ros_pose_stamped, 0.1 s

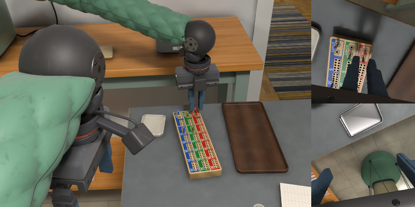R 634 95 246, 0 0 -100, 0 -100 0, 110. L 739 598 54, 0 0 -100, 96 29 0, 14. Camera 799 -200 626, -18 80 -57, 98 18 -5
right_pose: {position: {x: 0.6342, y: 0.0953, z: 0.2459}, orientation: {x: 1.000, y: 0.000, z: -0.001, w: 0.001}}
right_gripper: {position: 0.1100}
left_pose: {position: {x: 0.7394, y: 0.5980, z: 0.0545}, orientation: {x: -0.594, y: -0.804, z: 0.002, w: 0.001}}
left_gripper: {position: 0.0140}

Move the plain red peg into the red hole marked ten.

right_pose: {position: {x: 0.6342, y: 0.0950, z: 0.2459}, orientation: {x: 1.000, y: 0.000, z: 0.000, w: 0.001}}
left_pose: {position: {x: 0.7398, y: 0.5978, z: 0.0457}, orientation: {x: -0.594, y: -0.804, z: 0.001, w: 0.001}}
